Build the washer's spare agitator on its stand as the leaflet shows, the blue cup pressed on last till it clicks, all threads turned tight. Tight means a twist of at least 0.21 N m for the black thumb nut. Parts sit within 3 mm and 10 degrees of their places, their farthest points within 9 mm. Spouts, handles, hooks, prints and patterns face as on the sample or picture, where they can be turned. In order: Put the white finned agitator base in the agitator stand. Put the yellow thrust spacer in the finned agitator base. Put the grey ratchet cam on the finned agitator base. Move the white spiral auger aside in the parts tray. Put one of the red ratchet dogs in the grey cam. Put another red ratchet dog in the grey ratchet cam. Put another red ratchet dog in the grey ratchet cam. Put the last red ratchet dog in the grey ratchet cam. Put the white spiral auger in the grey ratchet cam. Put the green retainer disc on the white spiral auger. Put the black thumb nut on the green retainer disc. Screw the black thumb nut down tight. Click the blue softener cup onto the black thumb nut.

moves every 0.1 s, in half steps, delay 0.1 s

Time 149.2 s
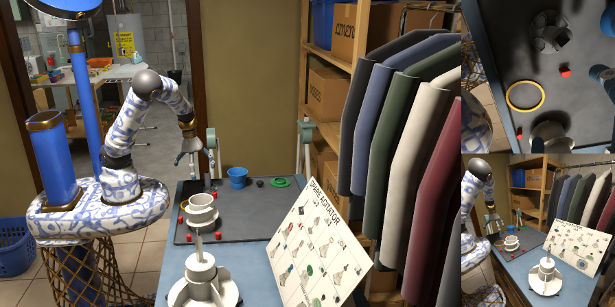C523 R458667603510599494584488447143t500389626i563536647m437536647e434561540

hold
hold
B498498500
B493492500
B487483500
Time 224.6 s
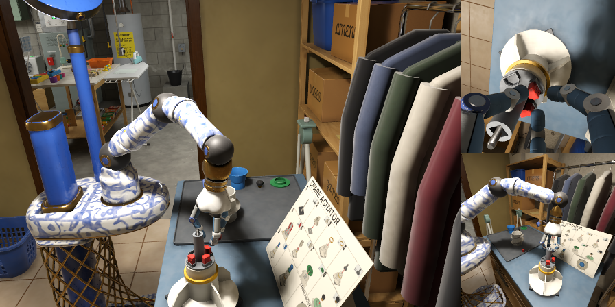C523 R484650462486599497595513473028t500478646i519510646m481511646e450578533

R529510584486564491500e514480584
R513508594486568491500
R495510600488570493500
R479510602489570491500
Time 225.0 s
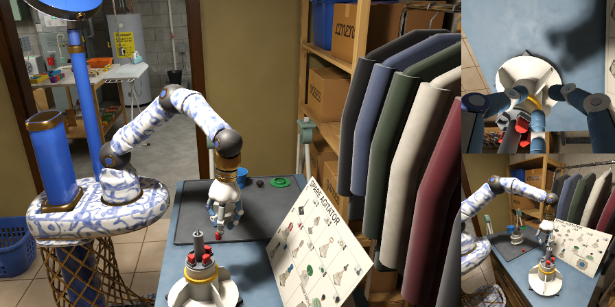C523 R490653479489599494575504434029t500478646i520511647m481511647e452574549

R469514604490570490500
R468528605490570490500e468474598
R472546604490570490500e477492597
R481570598490566490500
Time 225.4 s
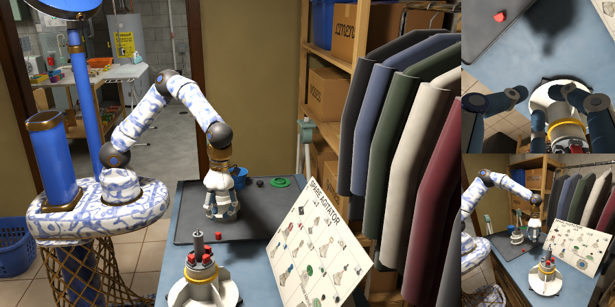C523 R485656500492599490533493406029t500478646i520511647m481511647e446567569

R487588591492562491500
R493600577495556491500
R499598564495546491500
R500576544498532493500
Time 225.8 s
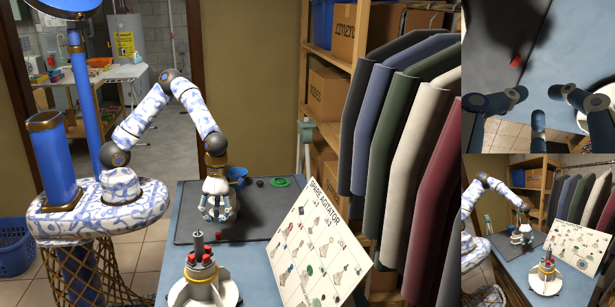C523 R482673519494599486488486402029t500478646i520511647m481511647e446571586

R500548528498520496500
R500522513
hold
hold
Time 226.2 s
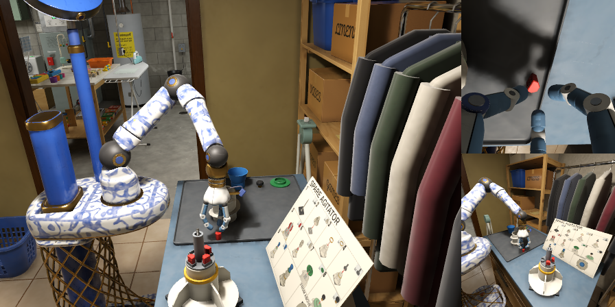C523 R482685525495599485471484406029t500478646i520511647m481511647e449576591

hold
R500500500
R500502500
R500508500
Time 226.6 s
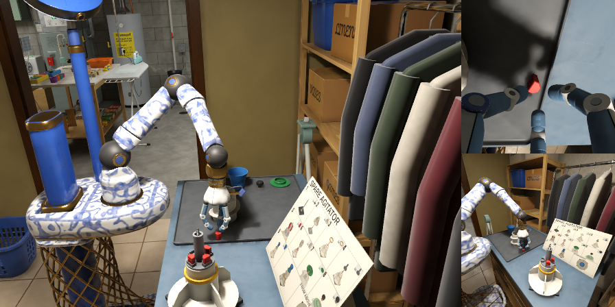C523 R482685525495599485471484406029t500478646i520511647m481511647e449576591

R500516500500502500500
R500526500
R500532500
R500526500e514516499
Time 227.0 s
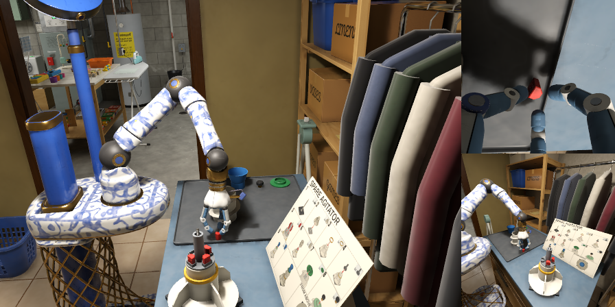C523 R482689525495599485470484406029t500478646i520511647m481511647e450578591

R502518501e510512500
R500510500e506506499
Re501500498
hold
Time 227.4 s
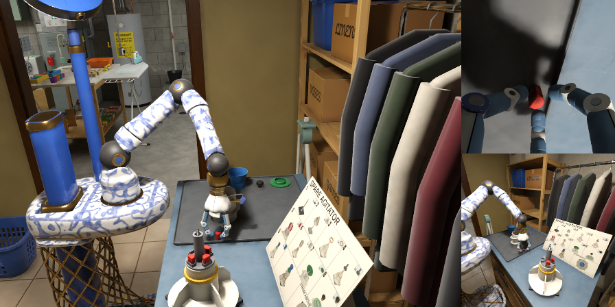C523 R482693525495599485470484406029t500478646i520511647m481511647e453580590

hold
Rt500504501i495498500m505497500
hold
Rt500504501i495497500
Rt500506500i495497500m505497500
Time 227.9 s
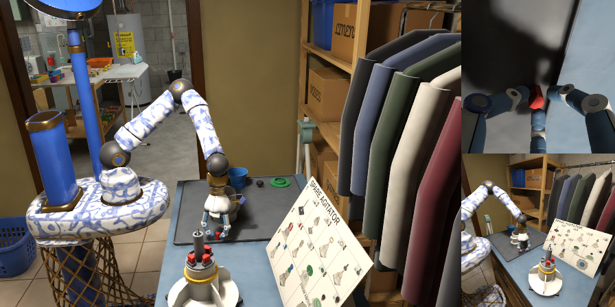C523 R482693525495599485470484406023t500481647i517510647m484510647e453580590

Rt500506500i495497500m505497500
Rt500506500i495497500m505497500
Rt500502499i498499499m502499499
Rt500506496i492495495m508495495
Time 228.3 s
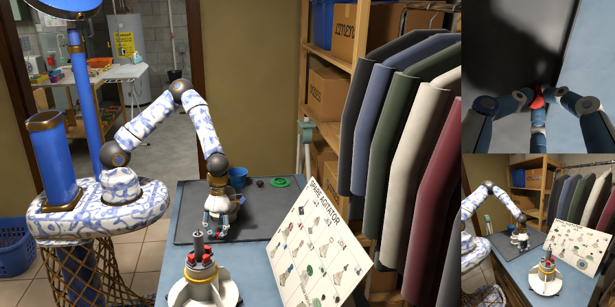C523 R482693525495599485470484406013t500486648i513507648m487507648e453580590

Rt500511494i486492491m514492491
Rt500514492i483490489m517490489
Rt500513493m516491490
hold
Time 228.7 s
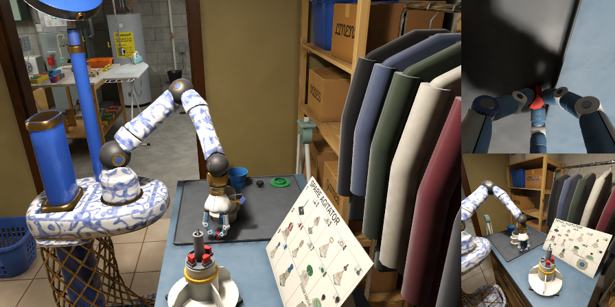C523 R482693525495599485470484406011t500487646i511507646m489507646e453580590

hold
R500484500m515490491
R498466496500498500500
R495442481501492498500
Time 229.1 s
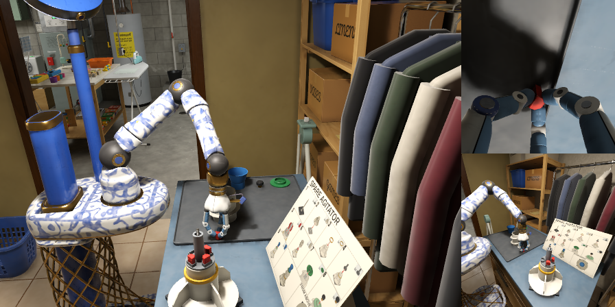C523 R482692525495599485470484406010t500487646i511507646m489507646e452579590

R491424461503484500500
R484412440503476503500e471454463
R475410430503470503500e469454456
R456418428504466501500
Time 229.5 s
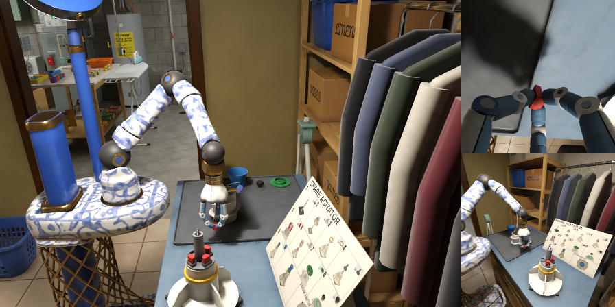C523 R480677518497599486480486403010t500487646i511507646m489507646e446571586

R435428431504460501500
R422442431504456501500
R425454425502452501500
R451464408502450501500
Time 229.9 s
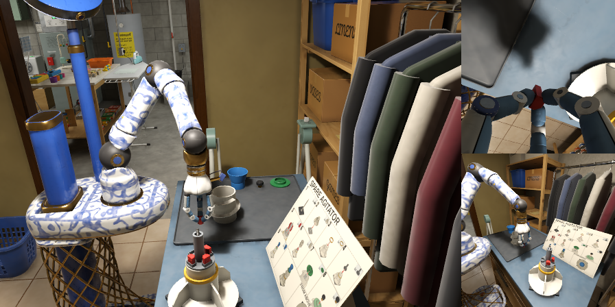C523 R468662504500599489508489401010t500487646i511507646m489507646e435559573

R482468392503448500500
R507472384503450500500i485490491
R522474386500454500500e542532418
R529476392500458500500e541538422
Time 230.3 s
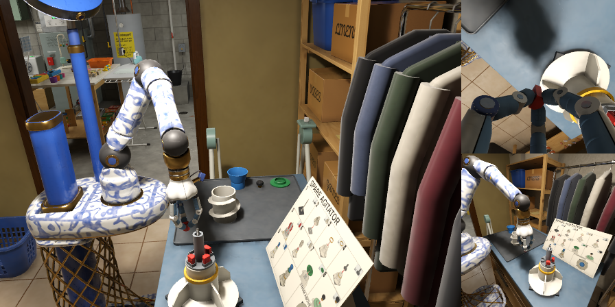C523 R462655483504600493543492410010t500487646i511507646m489507646e433557556

R528480404500462497500e531538425
R520486428500472497500e517530442
R513492456500482497500
R508496481
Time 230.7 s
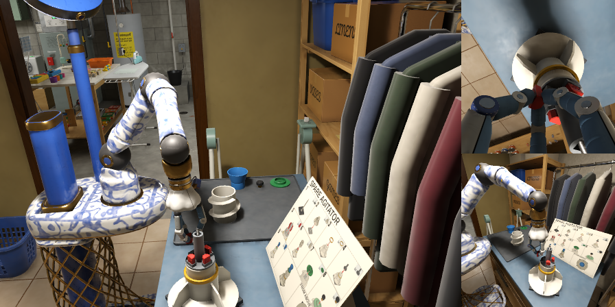C523 R468651463506600495565492425010t500487646i511506646m489507646e439565541

hold
R500500500
hold
R500500500497500500500
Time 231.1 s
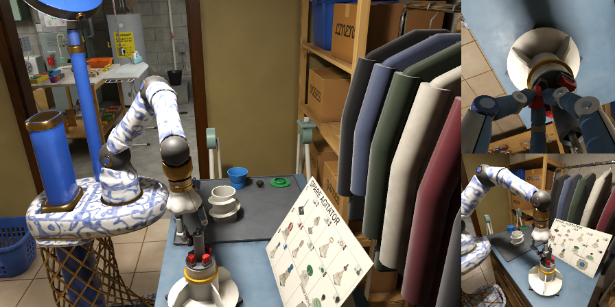C523 R468650461507600495568492427010t500487646i511506646m489507646e440566539

R503502497496498499500
R505506497491496498500
R508512494488494498500
R509514492487494497500
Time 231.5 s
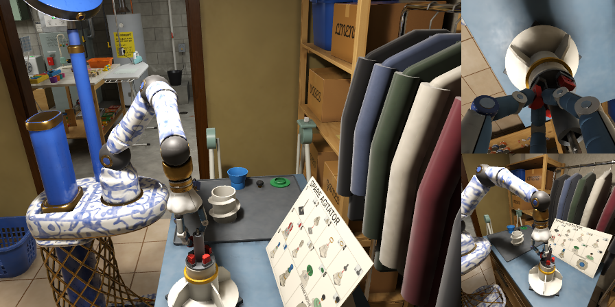C523 R469651460508599492569489428010t500487646i511506646m489507646e440566540

R507518495490494497500
R503518497
R500518500
R501514498
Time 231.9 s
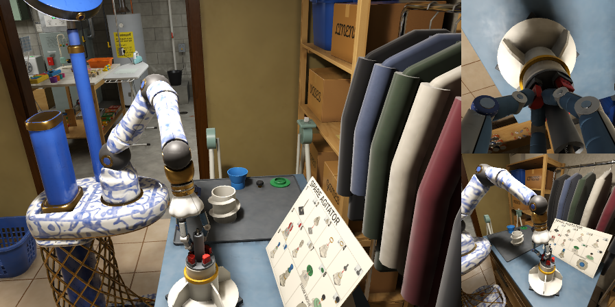C523 R470655459510599486571483432010t500487646i511506646m489507646e440566541

R500508500
hold
hold
hold
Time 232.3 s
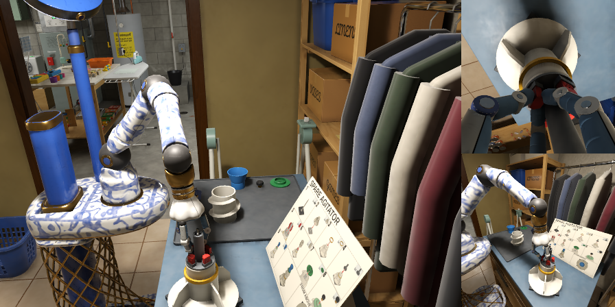C523 R470657459510599486571483432010t500486646i511506646m489506646e440566541

Rt500507497i493495496m507495496
Rt500499500i499500500m501500500
Ri501500500m499500500
R497500500t500499500i501501500m499501500
R497498500t500499499i502501499m498501499
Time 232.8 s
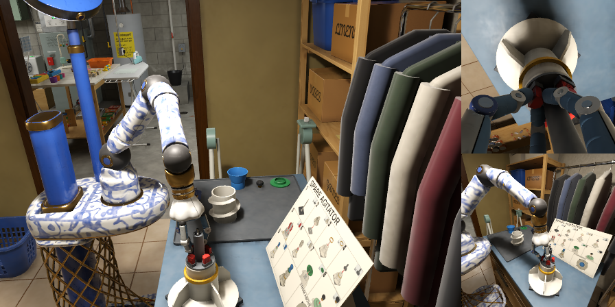C523 R470657459510599486571483432014t500484647i512507647m488507647e440566541

R500496500t500498499i502501499m498501499
R500488500t500496500i503502500m497502500
R500478500t500497500i503502500
R499468502
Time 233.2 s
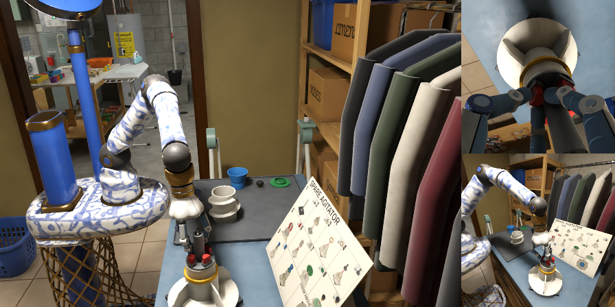C523 R470655459510599486571483432019t500482646i515509646m485508646e440566541

R500466500i502501500m498501500
R500478500
hold
hold
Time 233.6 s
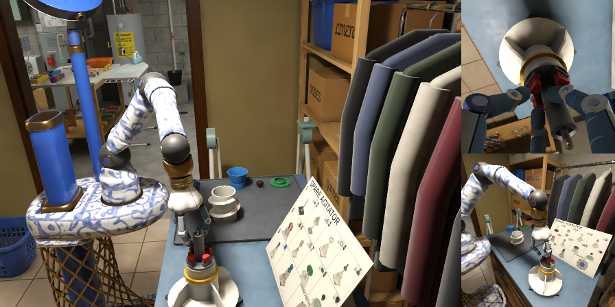C523 R470650459510599486571483432023t500481646i517510646m483510646e438564542

hold
R496500515500496503500t500493500i506503500m494503500
R492502535502488504500t500488500i510506500m490506500
R485502565502476507500t500483500i514508500m486508500
R479504592501468508500t500482500i516509500m484510500
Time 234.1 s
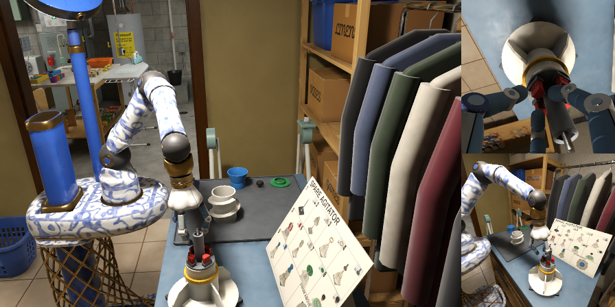C523 R469650462509599487574485435033t500475646i521512646m479512646e437563544

R474504611502460510500t500482500i517510500m483510500e446456559
R473506621504456511500t500482500i517510500m483510500
R476506623507456511500t500482500i517510500m483510500
R484506624507454511500t500482500i517510500m483510500
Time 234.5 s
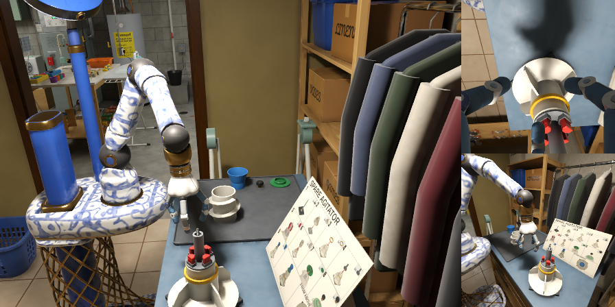C523 R465651484506599489590490457077t500453646i540523646m460523646e426554555

R498506622507452511500t500483500i516509500m484509500
R516508622507450511500
R540508616510450510500
R557506610510452510500
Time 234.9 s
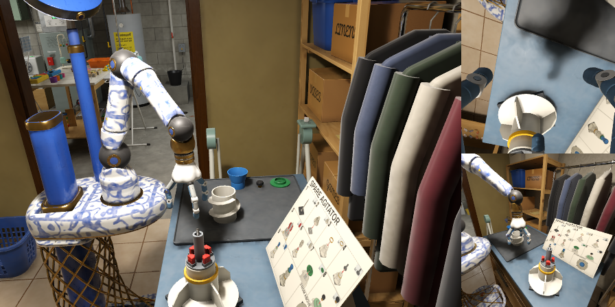C523 R464652510502600495599497490120t500432647i558534647m442534647e411548561

R570510604509454508500
R573514604509454505500
R564520607510454503500
R553524611510454503500e539518535
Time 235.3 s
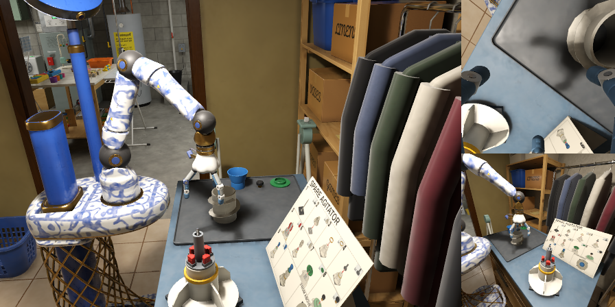C523 R477654532497600500597503524123t500431647i560535647m440535647e418550566

R539526610510456503500
R530526602509462502500
R519522575507472501500
R510514547507482501500
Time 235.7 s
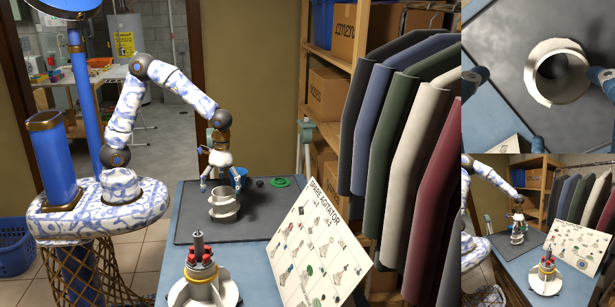C523 R486660554493600505585504552123t500431647i560535647m440535647e425553572

R505506522
hold
hold
hold
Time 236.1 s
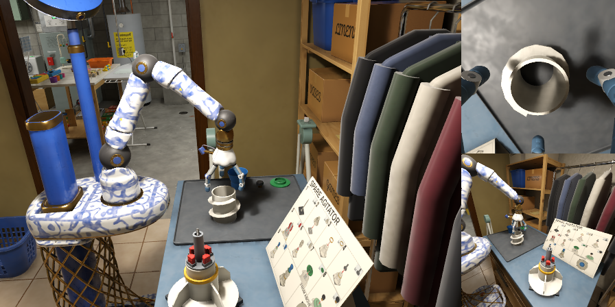C523 R488662560492599507581502559123t500431647i560535647m440535647e426554574

hold
R499510502t500504500i498499500m502499500
R500522503t500507500i496498500m504498500
R500536503t500506500
R500542500t500503500i496497500m504497500
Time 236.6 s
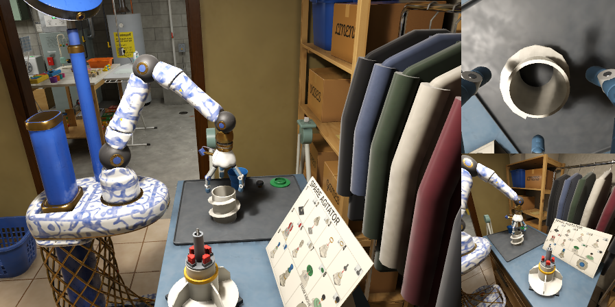C523 R488664561492599507581502559119t500434647i559534647m441534647e427555574

R500536500i496497500m504497500
R500524500i496497500m504497500
R500512500t500502500i495498500m505498500
Rt500503500i495498500m505498500
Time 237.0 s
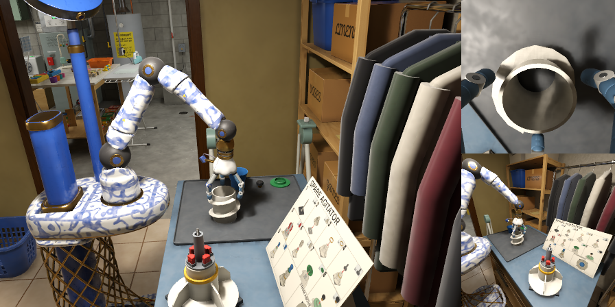C523 R488671561492599507581502559109t500437647i554531647m446531647e432557575

Rt500503500i495498500m505498500
Rt500503500i495497500m504497500
Rt500503500i496497500m504497500
Rt500504500i496497500m504497500
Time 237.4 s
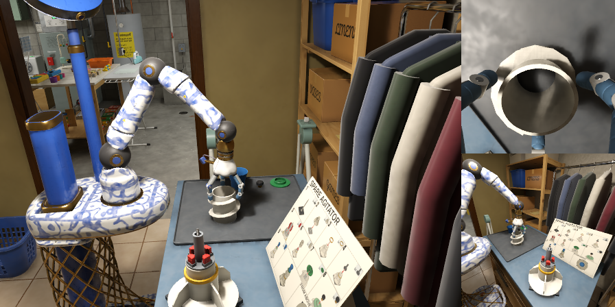C523 R488672561492599507581502559100t500440647i549528646m451528646e432557575

Rt500504500i496497500m505497500
Rt500504500i495497500m505498500
Rt500504500i500501500m505498500
Rt500504500i501501500m500501500
